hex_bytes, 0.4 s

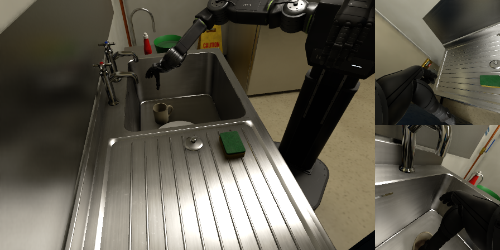R -190 627 958, -31 94 -16, -53 -3 84, 81, tips 13 -19 99, 18 97 99, 3 98 101, -11 98 97, -24 95 80. L 306 237 469, 0 100 0, 59 0 81, 81, tips 13 10 103, 18 -89 104, 3 -90 105, -11 -90 102, -24 -88 86. Camera 882, -2 69 72, 100 3 0

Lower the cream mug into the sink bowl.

8C781B66B800800800015800800800800800800800800800800800800800800800800800800800800800000800800800800800800800800800800800800800800800
